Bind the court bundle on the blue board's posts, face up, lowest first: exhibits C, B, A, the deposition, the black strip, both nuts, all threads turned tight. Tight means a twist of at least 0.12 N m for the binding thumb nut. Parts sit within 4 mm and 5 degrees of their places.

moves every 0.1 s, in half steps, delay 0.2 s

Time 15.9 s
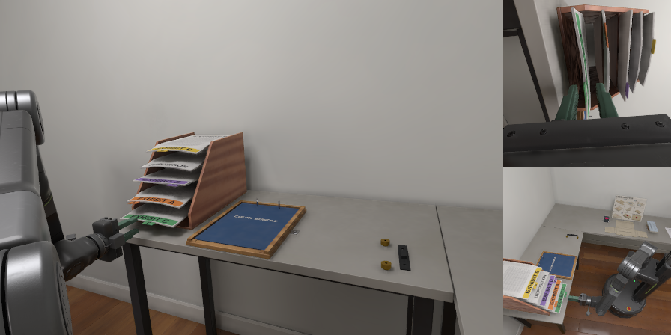C513 R404597488544500590500400500026e388509402

R524502547
R522502541
R517498532
R508498516
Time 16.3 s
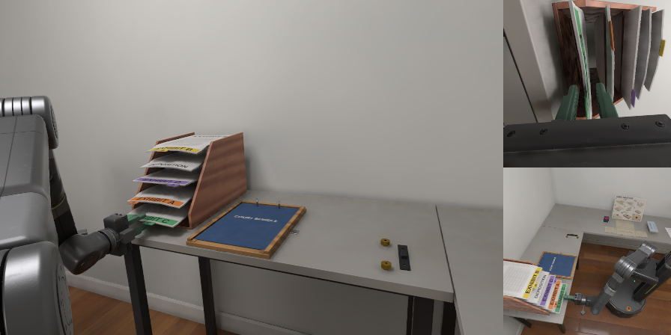C513 R409598499544500590500400500026e393513406

hold
R501498497
R501498497500500500474
hold
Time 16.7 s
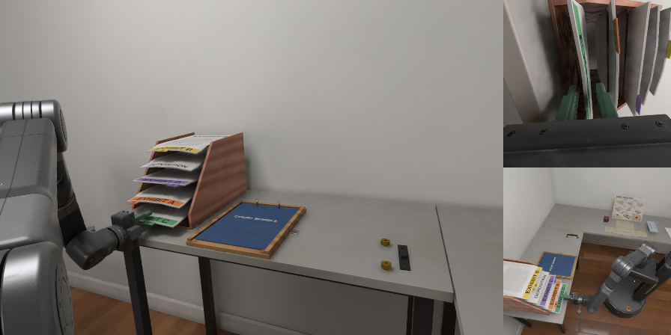C513 R411598502544500590500400500026e395513407

hold
hold
hold
hold
hold
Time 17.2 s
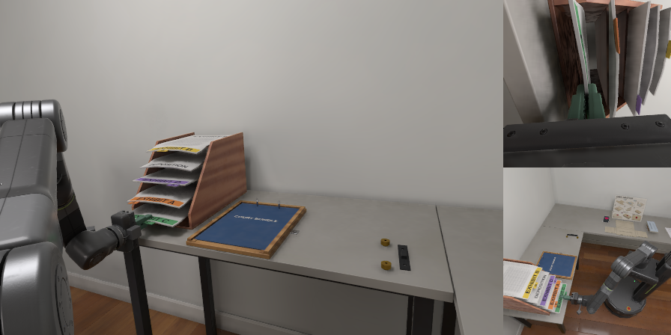C513 R411598502544500590500400500004e395513407

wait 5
R491496479
R481492460
R470488441
R466482427
R460472414
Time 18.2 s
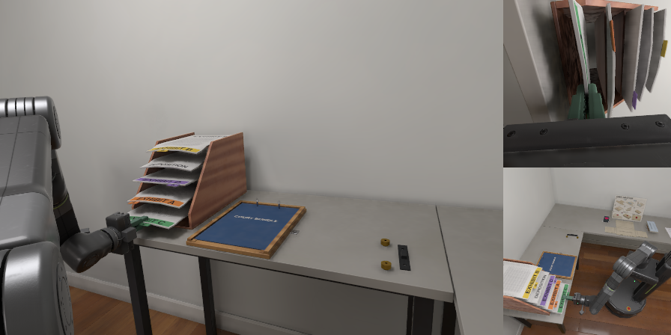C513 R407597495544501590500400501004e391510404

R457462411
R459452412
R462442417
R465428425
